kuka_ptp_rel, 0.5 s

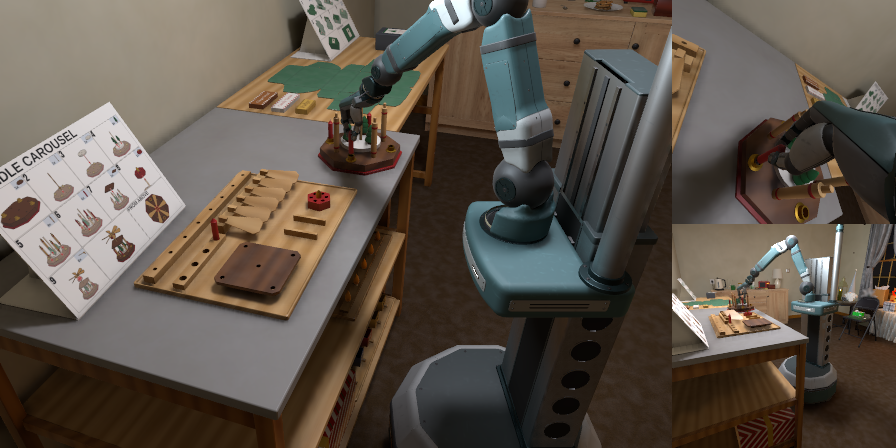R joints 53 15 116 12 0, 392 -417 868, 1 -1 -100, 60 -80 1, 2, tips 17 34 124, 16 57 126, 6 45 62. Torso joints 474. Base. Camera 423 937 1486, 1 -83 -56, -100 -1 -1

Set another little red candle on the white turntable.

PTP_REL {A1 0.02, A2 0.41, A3 1.37, A4 -3.07, A5 -0.03}
GRIP(0.1)
